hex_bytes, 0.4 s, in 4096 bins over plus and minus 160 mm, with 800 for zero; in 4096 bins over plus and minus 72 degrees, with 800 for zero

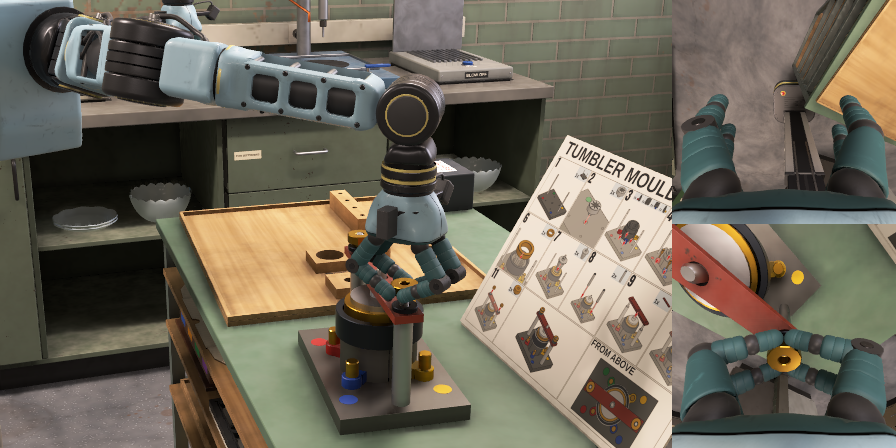R 80 431 986, 0 100 -1, 83 0 -56, 0, tips 19 -8 107, 19 8 107, -19 10 108, -19 -9 108. L -295 329 1837, 0 100 0, 68 0 -73, 112, tips 19 66 131, 19 -66 131, -19 -66 131, -19 66 131. Base. Camera 576, 0 32 95, 100 -1 0

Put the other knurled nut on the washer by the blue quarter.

8067FB81B80280581DFFF800800800800800800800800800800800800800800800800800800000800800800800800800800800800800800800800800800
